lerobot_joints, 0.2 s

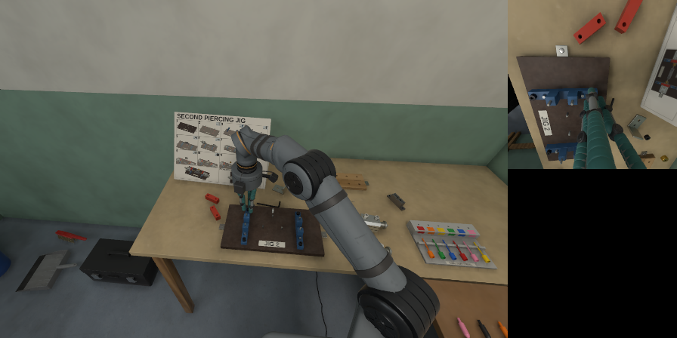R joints 29 -71 54 55 -25 85 -116, 556 246 51, 0 0 -100, 72 69 0, 17. Torso joints 668. Base. Camera 24 176 710, 75 7 -66, 9 -100 0
{"j1.pos": 29.4, "j2.pos": -71.4, "j3.pos": 53.6, "j4.pos": 54.9, "j5.pos": -24.6, "j6.pos": 85.0, "j7.pos": -116.2, "grip.pos": 13, "t1.pos": 668.0, "forward.pos": 0.0, "left.pos": 0.0, "turn_left.pos": 0.0}

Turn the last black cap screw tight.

{"j1.pos": 27.8, "j2.pos": -69.7, "j3.pos": 52.4, "j4.pos": 57.8, "j5.pos": -23.9, "j6.pos": 82.8, "j7.pos": -140.8, "grip.pos": 13, "t1.pos": 668.0, "forward.pos": -0.2, "left.pos": 0.0, "turn_left.pos": 0.0}
